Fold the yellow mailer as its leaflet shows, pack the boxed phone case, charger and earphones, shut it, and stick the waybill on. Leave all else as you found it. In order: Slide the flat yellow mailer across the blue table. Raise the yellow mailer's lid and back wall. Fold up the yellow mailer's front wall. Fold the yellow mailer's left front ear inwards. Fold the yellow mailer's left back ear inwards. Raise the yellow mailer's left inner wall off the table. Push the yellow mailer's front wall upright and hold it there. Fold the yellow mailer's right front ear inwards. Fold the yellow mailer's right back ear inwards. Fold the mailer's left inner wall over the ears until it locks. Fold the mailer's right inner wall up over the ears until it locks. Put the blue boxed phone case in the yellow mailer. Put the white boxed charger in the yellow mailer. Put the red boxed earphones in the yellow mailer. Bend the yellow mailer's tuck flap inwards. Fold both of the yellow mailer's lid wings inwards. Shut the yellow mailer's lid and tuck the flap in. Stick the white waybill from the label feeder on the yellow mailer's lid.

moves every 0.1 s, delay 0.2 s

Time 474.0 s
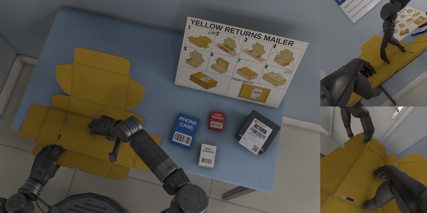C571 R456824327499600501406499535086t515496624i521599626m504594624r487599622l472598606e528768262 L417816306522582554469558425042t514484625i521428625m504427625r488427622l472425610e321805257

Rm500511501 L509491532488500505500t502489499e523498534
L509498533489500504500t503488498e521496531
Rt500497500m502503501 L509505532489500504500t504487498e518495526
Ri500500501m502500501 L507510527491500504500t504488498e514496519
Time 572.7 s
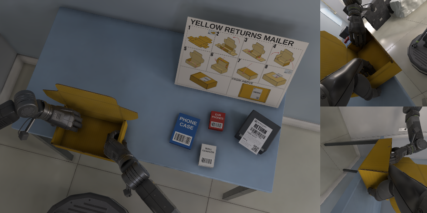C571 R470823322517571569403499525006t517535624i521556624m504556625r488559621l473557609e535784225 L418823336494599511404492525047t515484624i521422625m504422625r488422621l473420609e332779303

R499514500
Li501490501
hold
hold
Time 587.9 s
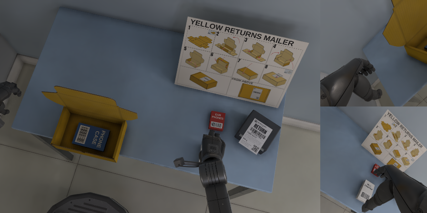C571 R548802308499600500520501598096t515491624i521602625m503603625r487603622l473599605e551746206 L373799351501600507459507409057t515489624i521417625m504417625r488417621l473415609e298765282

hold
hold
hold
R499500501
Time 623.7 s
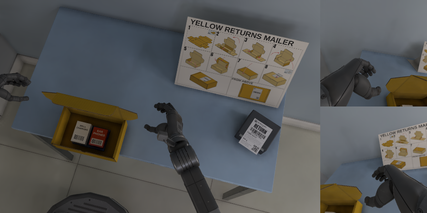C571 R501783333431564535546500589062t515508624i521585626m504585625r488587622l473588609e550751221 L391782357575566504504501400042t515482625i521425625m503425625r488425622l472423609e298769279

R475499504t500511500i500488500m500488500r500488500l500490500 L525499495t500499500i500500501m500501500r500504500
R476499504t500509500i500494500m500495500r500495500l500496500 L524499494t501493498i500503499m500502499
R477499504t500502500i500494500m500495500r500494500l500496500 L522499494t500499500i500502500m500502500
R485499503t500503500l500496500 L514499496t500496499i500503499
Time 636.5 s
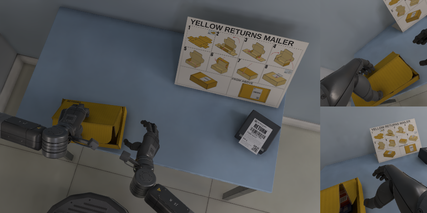C571 R486801325449568552568494574073t515503624i522591625m504591625r487591622l473593608e547761225 L441789327498600502483502401065t515494624i521413625m504414625r488413622l472411609e361753320

R506498519492485491500
R506498518492485491500 Lt499499500
R506499518492485491500e498483523
R505499518492485491500 Lt499498500
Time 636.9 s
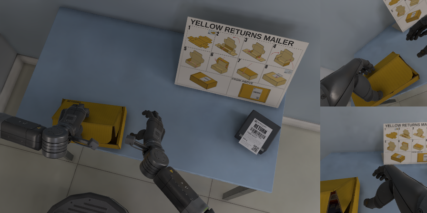C571 R489801333449580533550496587073t515503624i522591625m504591625r487591622l473593608e548755232 L441789327498600502483502401065t515494624i521414625m504414625r488413622l472411609e361753320

R505498517492486492500 Lt500498500
R503498510495491495500
Li500499500
hold
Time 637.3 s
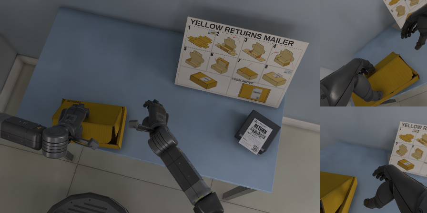C571 R492801340455588512530503595073t515503624i522591625m504591625r487591622l473593608e546749242 L441789327498600502483502401065t515494624i521414625m504414625r488413622l472411609e361753320

hold
hold
Lt500498500i500501500
L498500500
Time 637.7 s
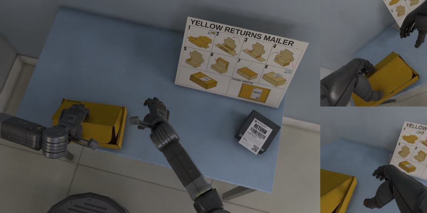C571 R493801340456589509527503596073t515503624i522591625m504591625r487591622l473593608e546749243 L441789327498600502483502401065t515493624i521413625m504414625r488413622l472411609e361753320

hold
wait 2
R501499508497494496500
R503499516494487493500
R500496520497483493500
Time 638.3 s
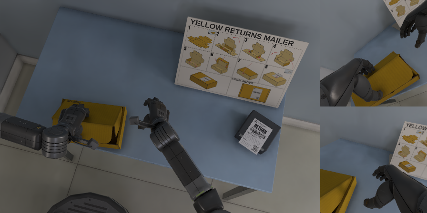C571 R493801341456589509526504596073t515503624i522591625m504591625r487591622l473593608e546749243 L441789327498600502483502401065t515493624i521413625m504414625r488413622l472411609e361753320

R495495520502482494500 Lt499498501
R491494518504481495500
R488495517504481496500
R485496516504482496500 Lt499498500
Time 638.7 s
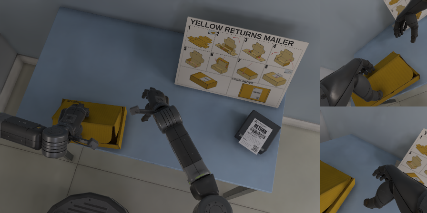C571 R493800349464593496502505600073t515503624i522591625m504591625r487591622l473593608e541748253 L441789327498600502483502401065t515493625i521413625m504414625r488413622l472411609e361753320

R483497514504482496500 Li500502500m500501500r500504500l500504500
R481497512504481496500 Lt500495500i500504500m500502500r500505500l500506500
R480498510504481496500
R479499509505482496500 Lm500502500r500503500
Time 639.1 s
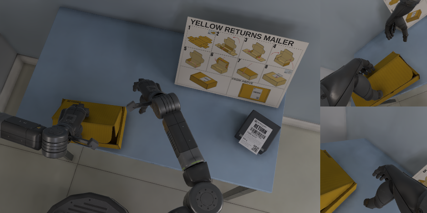C571 R488799355470595493479501598073t515503624i522591625m504591625r487591622l473593608e536749262 L441789327498600502483502401064t515492625i521413625m504414625r488414622l472412609e361753320

R479499507505482496500e484501517 Lt500495500i500504500m500502500r500502500l500501500
R479500506504481496500 Lm500503500
R478500505504481496500 Lt500497500m500502500
R477502504504482496500 Lt500498500i500503500r500502500l500501500
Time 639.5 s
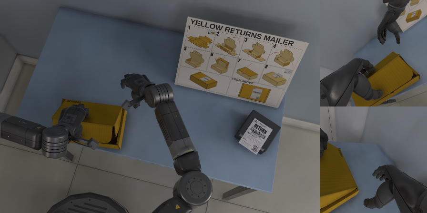C571 R480799359478597492453497588073t515503624i522591625m504591625r487591622l473593608e529751269 L441789327498600502483502401061t515491625i521414625m504415625r488419622l472417609e361753320

R478502503504482496500 Lt500500499i500502500
R478503502504481496500
R478503502504481496500 Li500501500m500501500
R478505501504481496500 Lt500501500
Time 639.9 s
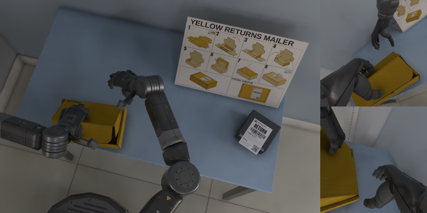C571 R470801361487599492428496569073t515503624i522591625m504591625r487591622l473593608e521752276 L441789327498600502483502401060t515491625i521415625m504415625r488420622l472418609e361753320

R479506500504482496500
R479508499504482496500
R480509498504482496500
R482511497503483496500
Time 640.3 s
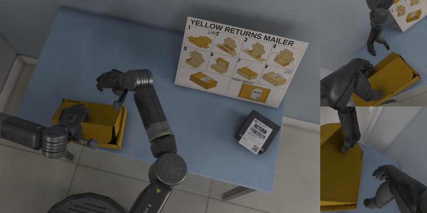C571 R461804362494600495411497546073t515503624i522591625m504591625r487591622l473593608e512753282 L441789327498600502483502401062t515492624i521415625m504416625r488420622l472418609e361753320

R485513496503485497500
R489516496502491498500e488504504
R493517496
R497510497
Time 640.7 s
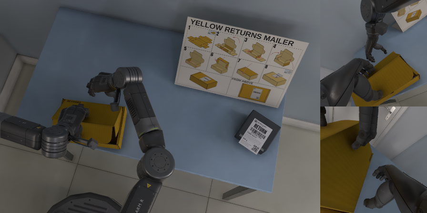C571 R455808362500600499403500526073t515503624i522591625m504591625r487591622l473593608e503755286 L441789327498600502483502401062t515492624i521415625m504416625r488420622l472418609e361753320

hold
hold
hold
hold
hold
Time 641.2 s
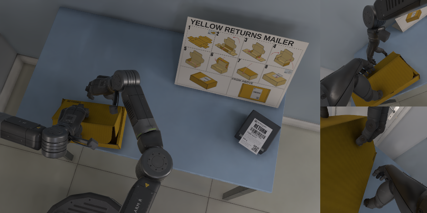C571 R453813361500600499403501523073t515503624i522591625m504591625r487591622l473593608e502757287 L441789327498600502483502401062t515492624i521415625m504416625r488420622l472418609e361753320

R500498499
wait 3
R498499495500499500500 L500500499501499500500
R497499492500498500500 L500500499502498500500
R497499490500498500500 L501501500502498500500
R497499491500498500500 L501502500503498500500
R498499494 L501504502505498499500
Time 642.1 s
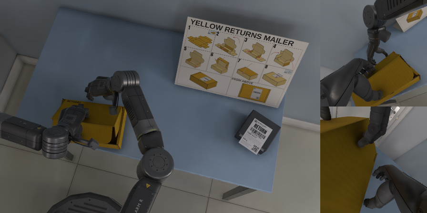C571 R453813359500600499402501522073t515503624i522591625m504591625r487591622l473593608e503757286 L441789327498600503485503401062t515492624i521415625m504416625r488421622l472418609e362753320

L501507504506499499500
Ri500500501 L501510506506500499500
L501512507504500499500
L501512508t501499500
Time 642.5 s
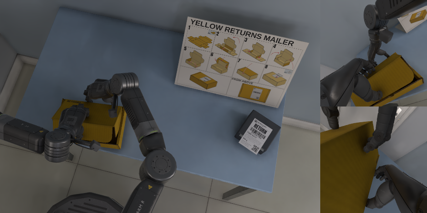C571 R452813357501600499402501520073t515503624i521591625m504591625r487591622l473593608e505757285 L441791329499600509487509401062t514493624i521416625m504416625r488421622l472418609e362754320

Ri500499500 L500512508501500500500
L500511506502500500500i500498500m500497500r500492500l500494500e498501500
L500510504l501496500
L500508500503500499500t501496501i500498500l501497500
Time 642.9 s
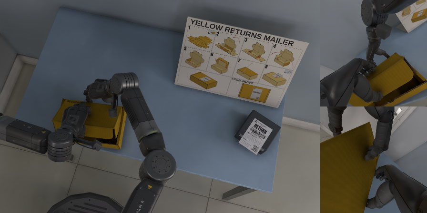C571 R452813357500600499402501520073t515503624i521591626m504591625r487591622l473593608e505757285 L441796332499599512487512402064t514495624i521416625m504416625r488421622l472418609e361757320

L499508497503500499500i500499500l501499500
Rt501500500 L499508494503500500500t502494501i500499500
L499508493503500500500l500498500
L499509492t502493500l500498500
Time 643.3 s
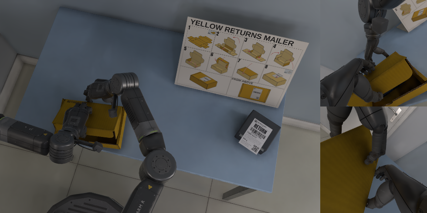C571 R452813357500600499402501520073t514503624i521591625m504591625r487591622l473593608e505758285 L442799332500599515487515402068t514496624i521414625m504413625r488413622l473414609e361758319

L499509492i500502500m500503500
Rt502500500 L499510492497500501500t501493500m500505500
L499509493495500501500i500504500
L499507495494500501500t500493500i500505500m500508500
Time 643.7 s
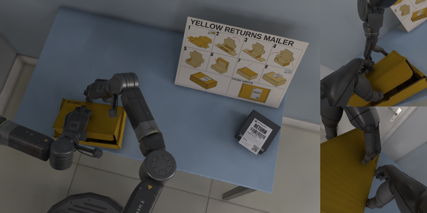C571 R452813357500600499402501520073t515503624i521591625m504591625r487591622l473593608e505758285 L441802330501598519487519403070t516495625i521410625m504409625r488413622l473411609e362760319

L499505497495500500500i500506501m501509500
Lm501511500
L499503497t500492500i500506501
Li500507500m500512500
